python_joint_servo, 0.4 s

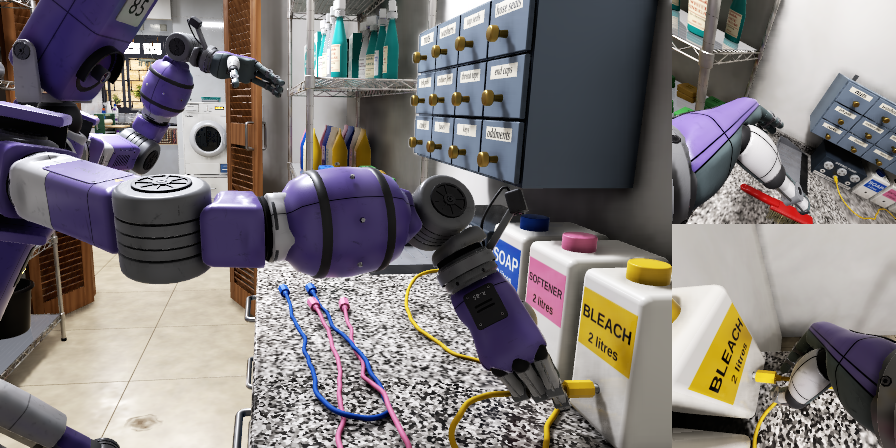R joints 110 61 -74 61 -134 75 -48, 635 -593 53, 62 -4 -78, -37 -89 -25, 13, tips 16 26 124, 15 67 126, 6 43 69, -10 41 62. L joints 100 64 -8 105 91 -85 73, 499 277 388, 27 -82 -51, -95 -30 -2, 96, tips 15 12 123, 21 -106 124, 4 -106 125, -13 -107 122. Torso joints 343. Base. Camera 237 -1006 338, 33 92 -21, 94 -33 2
right.servo_j([1.925, 1.064, -1.292, 1.064, -2.331, 1.310, -0.831])
right.gripper.move(0.013)
right.move_thumb(0.016, 0.026, 0.124)
right.move_index(0.015, 0.067, 0.126)
right.move_middle(0.006, 0.043, 0.069)
right.move_ring(-0.010, 0.041, 0.062)
left.servo_j([1.737, 1.119, -0.143, 1.836, 1.587, -1.481, 1.266])
left.gripper.move(0.096)
left.move_thumb(0.015, 0.012, 0.123)
left.move_index(0.021, -0.106, 0.124)
left.move_middle(0.004, -0.106, 0.125)
left.move_ring(-0.013, -0.107, 0.122)
torso.move(0.343)
base.move(0.000, 0.000, 0.000)

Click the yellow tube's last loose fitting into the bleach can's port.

right.servo_j([1.915, 1.080, -1.288, 1.081, -2.323, 1.291, -0.832])
right.gripper.move(0.000)
right.move_thumb(0.015, 0.035, 0.125)
right.move_index(0.016, 0.056, 0.126)
right.move_middle(0.006, 0.043, 0.075)
right.move_ring(-0.010, 0.040, 0.066)
